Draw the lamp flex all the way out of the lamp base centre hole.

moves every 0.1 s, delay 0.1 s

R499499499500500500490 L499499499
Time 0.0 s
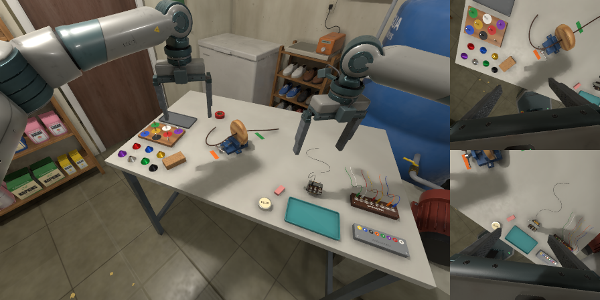C543 R573598356500600500599500511128e642542308 L472585384500600500599500512128e409530328

R496500505500503501500
R490502514500507502485
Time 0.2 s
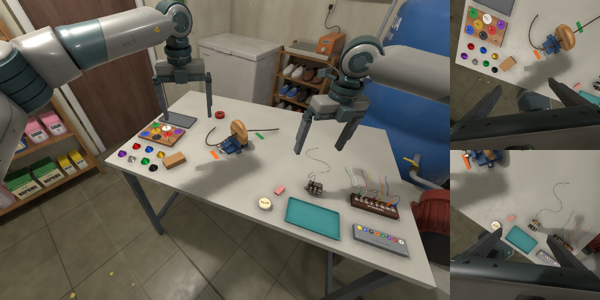C543 R573598356500600500599500510118e642542308 L472585384500600500599500512128e409530328

R484505525501512503500
R478507534501517504489
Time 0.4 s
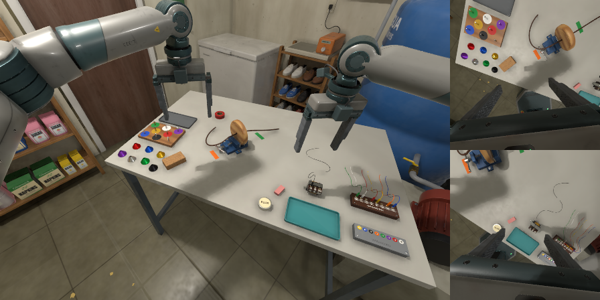C543 R571599360498600500600502504108e640543311 L472585384500600500599500512128e409530328

R476509539501520505500
R475509541501521506490 L499499498
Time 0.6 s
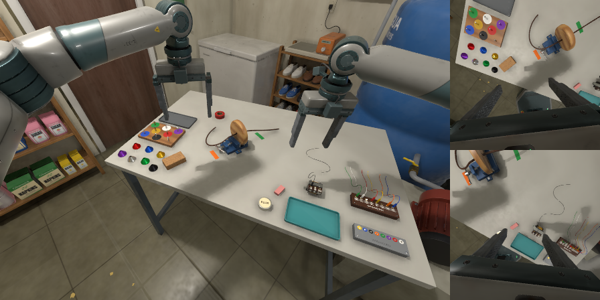C543 R567600367495600500600505493097e637544315 L472585384500600500599500512128e409530328

R476509541502521506500
R476509539502521506489e478504520
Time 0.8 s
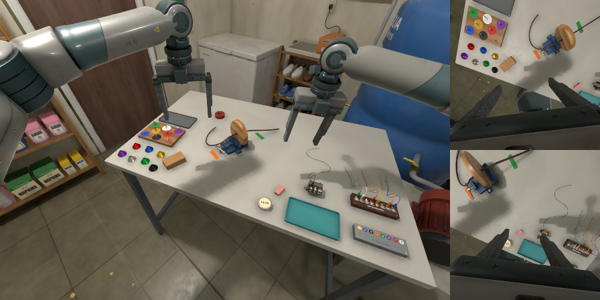C543 R563602374492600501598508480087e633545318 L472585384500600500599500512128e409530328

R477509538502521506500
R477509538502521506490
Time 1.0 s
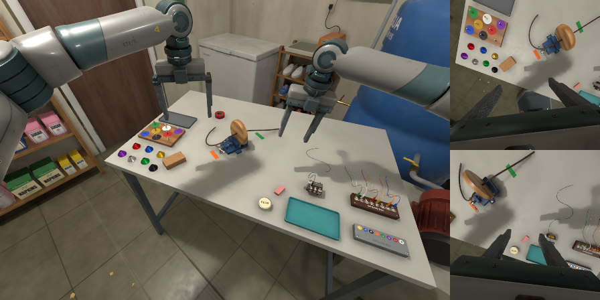C543 R559604381489599503594512468076e630545321 L472585384500600500599500512128e409530328

R478508537502521507500
R479509536502521507490
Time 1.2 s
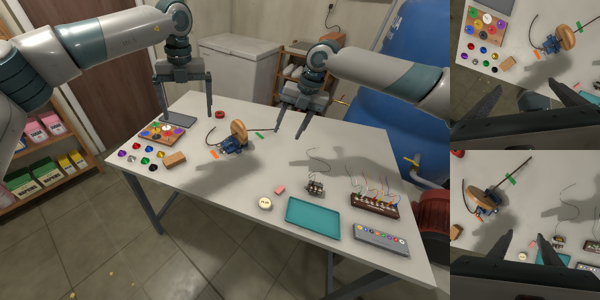C543 R556605388486599505589515457066e626546324 L472585384500600500599500512128e409529328

R479510536502521506500
R477511538502520506489
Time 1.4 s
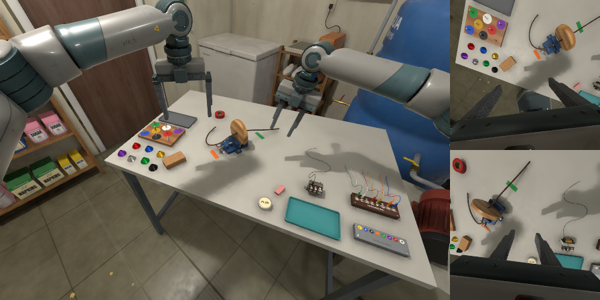C543 R552607394483598508582519446056e623548327 L472585384500600500599500512128e409529327

R475513543502520506500
R472516548502520506500e462510524
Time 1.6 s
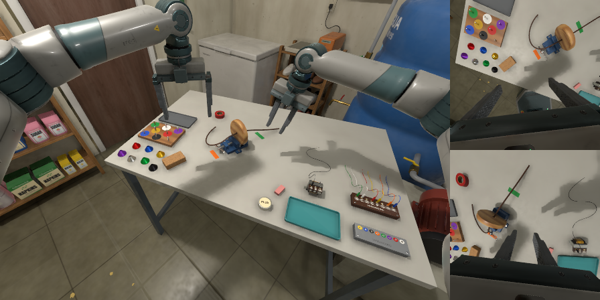C543 R549609401480597511575522437045e618549330 L472585384500600500599500512128e409529328

R470518552502520505500e456509525
R470519553502520505500
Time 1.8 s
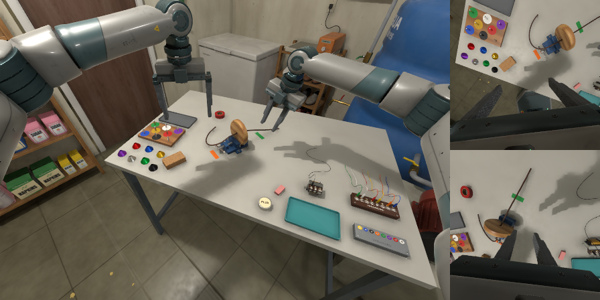C543 R544613410479597513566524429045e612551334 L472585384500600500599500512128e409530327

R473519547502519505500
R478516539502517505500
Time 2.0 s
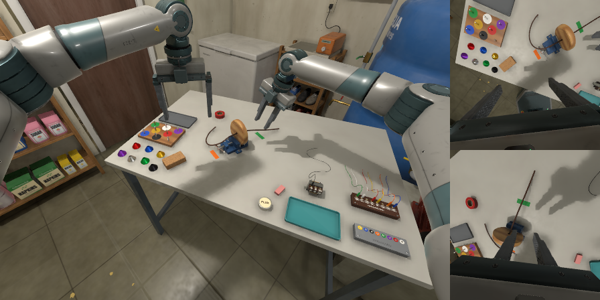C543 R539616419478596516556526422045e604553338 L472585384500600500599500512128e410529327

R485511527502513504500
hold
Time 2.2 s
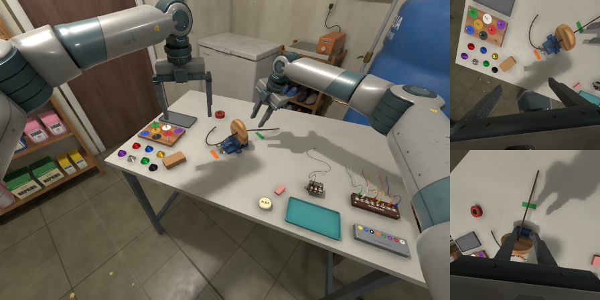C543 R536619425477595519549528417045e599555340 L472585384500600500599500512128e410529327

hold
hold
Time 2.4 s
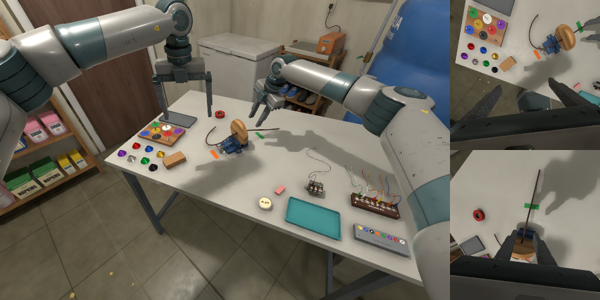C543 R536619426476595520546529416045e598555340 L472585384500600500599500512128e409529327

hold
R499499499
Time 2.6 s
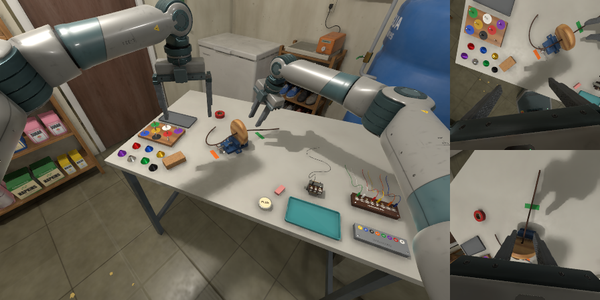C543 R536619426476595520546529416045e598555341 L472584384500600500599500512128e409529327

R498502499
R496511501
